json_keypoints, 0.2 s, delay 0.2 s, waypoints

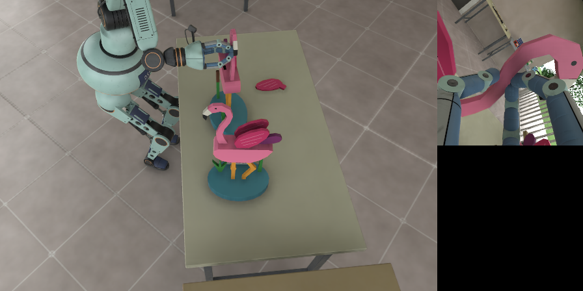R 482 -190 398, 91 42 -3, 38 -79 49, 10, tips 0 -23 147, 8 4 145, -4 5 146. Base. Camera 695 -1052 1201, -16 52 -84, 96 27 -1
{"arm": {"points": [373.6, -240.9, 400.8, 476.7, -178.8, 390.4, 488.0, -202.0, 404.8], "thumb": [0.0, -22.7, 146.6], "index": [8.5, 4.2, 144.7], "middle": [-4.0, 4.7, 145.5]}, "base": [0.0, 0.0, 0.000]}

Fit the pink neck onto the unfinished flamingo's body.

{"arm": {"points": [373.9, -242.6, 398.5, 476.7, -179.7, 386.7, 488.7, -204.5, 402.1], "thumb": [-1.0, 12.5, 123.5], "index": [-8.2, -13.7, 129.7], "middle": [15.3, -18.1, 124.5]}, "base": [-0.2, 0.3, 0.000]}
